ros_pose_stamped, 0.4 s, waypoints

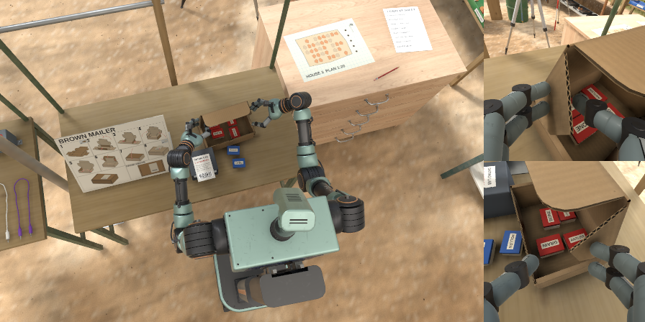R 599 -59 152, 16 70 -69, 99 -13 10, 52, tips 0 -36 146, 12 35 147, -12 33 147. L 595 172 148, 76 -47 -45, -47 -88 13, 22, tips 0 17 144, 12 -22 146, -12 -23 147. Base. Camera -67 204 1601, 31 -11 -95, -18 -98 6
right_pose: {position: {x: 0.5993, y: -0.0587, z: 0.1517}, orientation: {x: -0.680, y: -0.620, z: -0.322, w: 0.223}}
right_gripper: {position: 0.0524}
right_thumb: {thumb_x: 0.0000, thumb_y: -0.0357, thumb_z: 0.1456}
right_index: {index_x: 0.0115, index_y: 0.0346, index_z: 0.1466}
right_middle: {middle_x: -0.0115, middle_y: 0.0330, middle_z: 0.1467}
left_pose: {position: {x: 0.5953, y: 0.1724, z: 0.1485}, orientation: {x: 0.834, y: -0.173, z: 0.492, w: 0.180}}
left_gripper: {position: 0.0225}
left_thumb: {thumb_x: 0.0000, thumb_y: 0.0170, thumb_z: 0.1438}
left_index: {index_x: 0.0115, index_y: -0.0224, index_z: 0.1463}
left_middle: {middle_x: -0.0115, middle_y: -0.0228, middle_z: 0.1465}
base: {forward: 0.0000, left: 0.0000, turn_left: 0.000}

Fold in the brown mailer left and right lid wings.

right_pose: {position: {x: 0.5966, y: -0.0426, z: 0.1526}, orientation: {x: -0.690, y: -0.608, z: -0.326, w: 0.218}}
right_gripper: {position: 0.0545}
right_thumb: {thumb_x: 0.0000, thumb_y: -0.0359, thumb_z: 0.1455}
right_index: {index_x: 0.0115, index_y: 0.0356, index_z: 0.1467}
right_middle: {middle_x: -0.0115, middle_y: 0.0353, middle_z: 0.1467}
left_pose: {position: {x: 0.6009, y: 0.1819, z: 0.1270}, orientation: {x: 0.834, y: -0.152, z: 0.504, w: 0.164}}
left_gripper: {position: 0.0280}
left_thumb: {thumb_x: 0.0000, thumb_y: 0.0225, thumb_z: 0.1451}
left_index: {index_x: 0.0115, index_y: -0.0217, index_z: 0.1461}
left_middle: {middle_x: -0.0115, middle_y: -0.0215, middle_z: 0.1462}
base: {forward: -0.0001, left: 0.0002, turn_left: 0.000}
